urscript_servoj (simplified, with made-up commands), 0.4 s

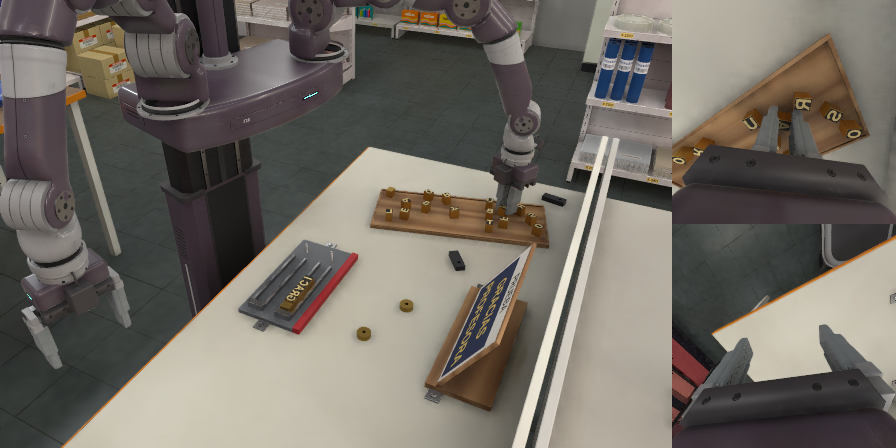R joints 55 39 24 91 0 26 -55, 293 -520 174, -1 1 -100, 0 100 1, 94. L joints 27 72 14 69 0 25 -130, 466 391 31, -1 0 -100, 97 -24 -1, 19. Torso joints 889. Base. Camera 945 -686 751, -57 59 -57, 73 69 -2
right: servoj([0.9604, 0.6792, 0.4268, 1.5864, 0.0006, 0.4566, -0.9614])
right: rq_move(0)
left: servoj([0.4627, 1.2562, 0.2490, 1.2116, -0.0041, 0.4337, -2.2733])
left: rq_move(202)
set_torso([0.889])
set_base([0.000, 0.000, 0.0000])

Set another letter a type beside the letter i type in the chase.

left: servoj([0.4632, 1.2357, 0.2517, 1.2271, -0.0048, 0.4355, -2.2732])
left: rq_move(255)
set_base([0.000, 0.000, -0.0002])
